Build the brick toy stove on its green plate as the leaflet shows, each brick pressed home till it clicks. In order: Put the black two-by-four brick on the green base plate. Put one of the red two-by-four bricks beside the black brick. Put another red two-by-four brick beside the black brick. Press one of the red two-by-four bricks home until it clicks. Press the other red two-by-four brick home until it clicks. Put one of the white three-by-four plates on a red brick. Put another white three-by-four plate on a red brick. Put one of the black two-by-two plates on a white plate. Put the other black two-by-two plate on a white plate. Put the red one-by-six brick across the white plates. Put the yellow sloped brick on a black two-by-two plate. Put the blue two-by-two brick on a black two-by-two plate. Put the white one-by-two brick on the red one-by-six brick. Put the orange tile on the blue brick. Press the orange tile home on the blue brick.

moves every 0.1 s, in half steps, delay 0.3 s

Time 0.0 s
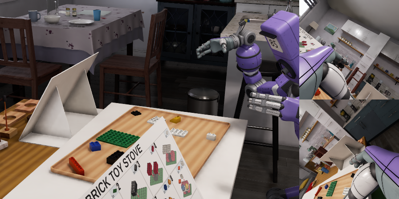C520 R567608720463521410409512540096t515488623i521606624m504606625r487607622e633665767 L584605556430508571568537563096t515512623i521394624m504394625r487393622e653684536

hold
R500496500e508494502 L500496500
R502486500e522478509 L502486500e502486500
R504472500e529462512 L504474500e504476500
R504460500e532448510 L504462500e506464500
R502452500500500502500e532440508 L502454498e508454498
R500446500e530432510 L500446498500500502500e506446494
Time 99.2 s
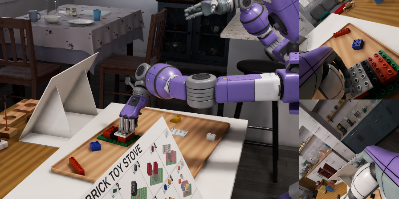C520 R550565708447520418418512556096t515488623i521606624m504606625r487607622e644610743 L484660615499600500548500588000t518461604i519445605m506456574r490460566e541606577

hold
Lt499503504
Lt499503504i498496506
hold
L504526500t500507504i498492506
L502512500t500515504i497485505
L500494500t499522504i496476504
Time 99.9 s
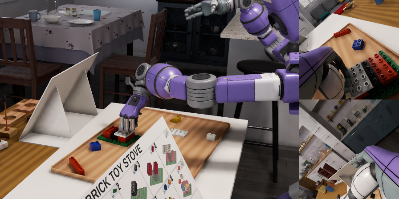C520 R550565708447520418418512556096t515488623i521606624m504606625r487607622e644610743 L483660615498600500548501588000t517461606i519445607m506456574r490460566e541606577

L500484500500502498500t498528501i495469501
L504480502500504500500t497523502i495468501
L512480505500514500500t499509501i499491501e497482484
L520484507500522500500t500499502i501505502
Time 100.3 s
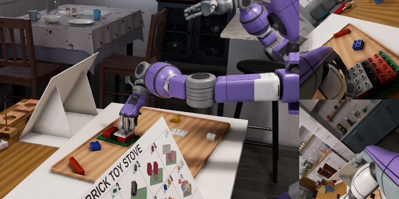C520 R550565708447520418418512556096t515488623i521606624m504606625r487607622e644610744 L484659615500600500548500588020t517477609i516428611m506456574r490460566e541606577

L527490512500530500500t500495501i501511501
L531494514500534500500
R500500500 L531496512500536500500i500503500
L531498512500536498500
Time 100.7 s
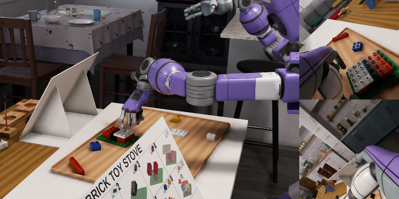C520 R550565708447520418418512556096t515488623i521606624m504606625r487607622e644610744 L487655616500600500559500581040t515490611i515414612m506456574r490460566e541603573

L533500514500536498500
L533500514500534500500
L531502514500534500500e503490474
L531502514500536498500e506492470
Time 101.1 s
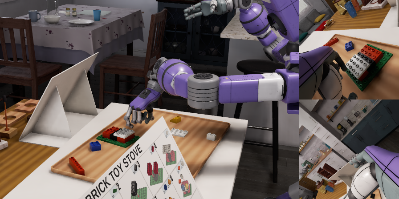C520 R550565708447520418418512556096t515488623i521606624m504606625r487607622e644610744 L494654619500600500579500562035t515488611i515419612m506456574r490460566e541603565

L531502514502536498500e506498472
L533504512502536500500
L533504514500534500500
L531502514500534498500
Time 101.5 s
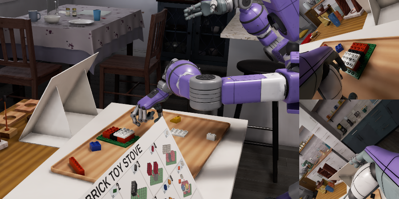C520 R550565708447520418418512556096t515488623i521606624m504606625r487607622e644610743 L501654622500600500592500538035t515488611i515419612m506456574r490460566e542601559

L531504514500536498500
L531506512500536500500
L531506512500534500500
L531506514500534500500e505494482
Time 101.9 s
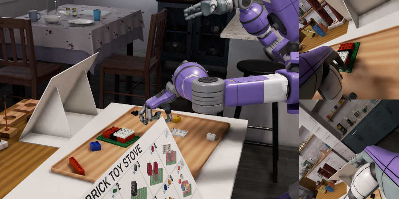C520 R550565708447520418418512556096t515488623i521606624m504606625r487607622e644610744 L509655625500600500599500512035t515488611i515419612m506456574r490460566e543602553

L531508514500536500500
L531508514502536498500
L533508514502536498500
L533508514500536500500
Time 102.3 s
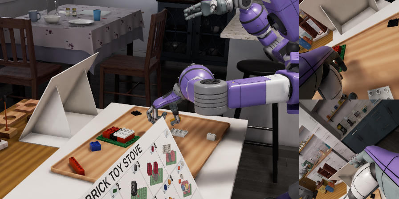C520 R550565708447520418418512556096t515488623i521606624m504606625r487607622e644610744 L516656628499600500599501485035t515488611i515419612m506456574r490460566e545602549

L533512514500536500500
L531516514500534498500
L525520511500530498500
L520520509500522500500e502504494
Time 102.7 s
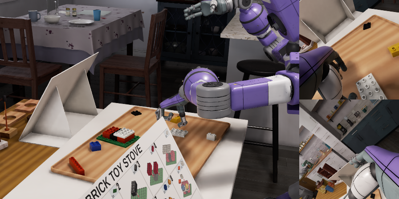C520 R550565708447520418418512556096t515488623i521606624m504606625r487607622e644610744 L523658631499600500591501458035t515488611i515419612m506456574r490460566e546603545

L512520505500512500500e500500496
L504516502e500502498
L500508500e502508498
Le500502498
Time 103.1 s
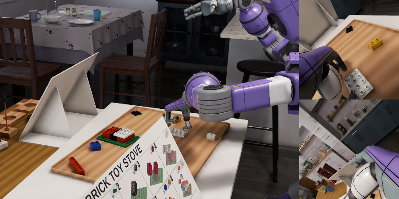C520 R550565708447520418418512556096t515488623i521606624m504606625r487607622e644610744 L528662633500600500581500441035t515488611i515419612m506456574r490460566e547604543

hold
hold
L502502500502500500500
L506508500
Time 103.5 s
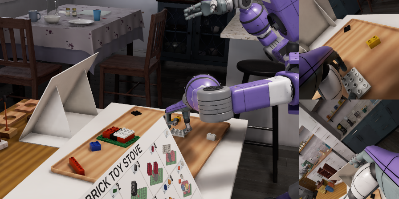C520 R549565708447521418418512556096t515488623i521606624m504606625r487607622e644610744 L528664633500600500581500441035t515488611i515419612m506456574r490460566e547605543

L504510500
L502510500500502500500
L500508500
hold
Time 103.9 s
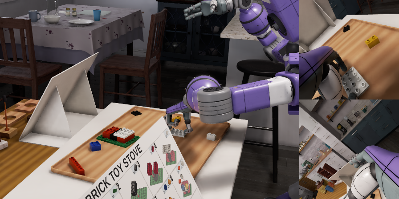C520 R550565708447520418418512556096t515488623i521606624m504606625r487607622e644610744 L529665633500600501580500441035t515488611i515419612m506456574r490460566e547605543

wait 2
Lt501495496
hold
Lt500500501
L500500500t500498501i501507498m500500499r500500499
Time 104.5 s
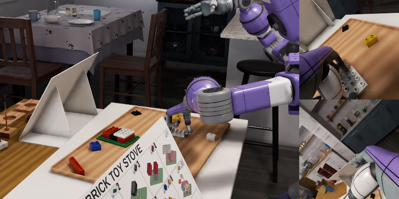C520 R550565708447520418418512556096t515488623i521606624m504606625r487607622e644610744 L529666634500600501580500440035t515487611i515418612m506456574r490460566e547606543

Lt500493500i502511496m500500497r500500497
Lt501490498i502512496
Lm500500497r500500497
L500502500m500500497r500500497
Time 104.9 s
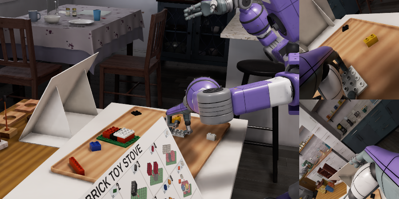C520 R550565708447520418418512556096t515488623i521606624m504606625r487607622e644610744 L529666634500600501580501440033t515485610i515419612m506456574r490460565e547606543

L500504500m500500497
Lm500500497r500499497
L500500500
L500496500m500500497r500499497
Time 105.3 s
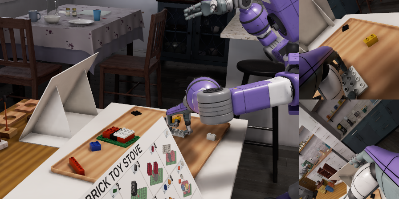C520 R550565708447520418418512556096t515488623i521606624m504606625r487607622e644610744 L529666634500600501580500440033t516486610i515420611m506456570r490460561e547606543

L500486500
L500474500t500489498m500500497r500499498
L500470500
L500472500
